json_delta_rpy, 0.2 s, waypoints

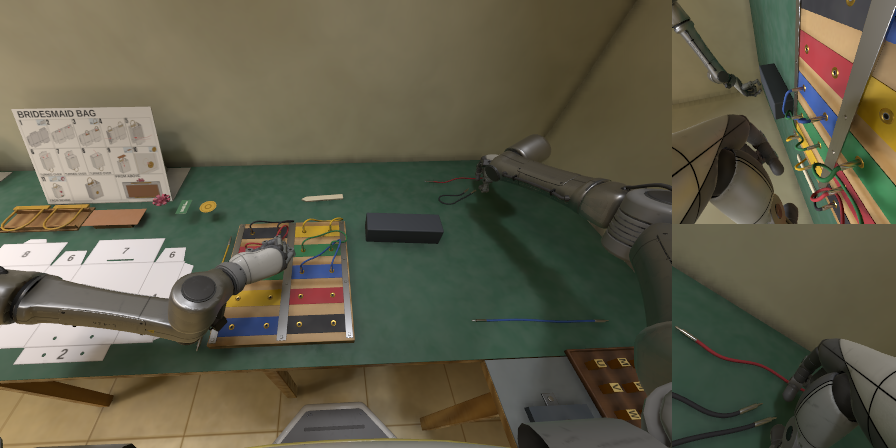R 808 -528 45, 3 -1 -100, 99 -17 3, 16, tips 16 28 122, 18 73 124, 7 47 80, -11 43 72. L 516 145 107, 86 15 -48, -17 99 1, 20, tips 16 -26 122, 17 -76 123, 7 -47 80, -11 -44 71. Base. Head -2 49. Camera 134 -4 628, 66 -3 -75, -4 -100 0

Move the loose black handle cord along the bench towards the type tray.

{"right": {"position": {"x": 1.5, "y": 0.2, "z": -9.5}, "grip": 0.10, "thumb": {"thumb_x": 0.0, "thumb_y": 4.0, "thumb_z": -1.0}, "index": {"index_x": 0.0, "index_y": -6.0, "index_z": -2.0}, "middle": {"middle_x": 0.0, "middle_y": 0.0, "middle_z": -1.0}, "ring": {"ring_x": 0.0, "ring_y": 0.0, "ring_z": -1.0}}, "left": {"position": {"x": -0.1, "y": 0.0, "z": 0.0}, "thumb": {"thumb_x": -0.2, "thumb_y": 0.0, "thumb_z": 0.0}, "index": {"index_x": 0.4, "index_y": 0.5, "index_z": 0.0}, "middle": {"middle_x": 0.0, "middle_y": -0.1, "middle_z": -0.7}, "ring": {"ring_x": 0.0, "ring_y": 0.0, "ring_z": 0.1}}, "base": {"forward": 0.0, "left": 0.1, "turn_left": 0.0}}
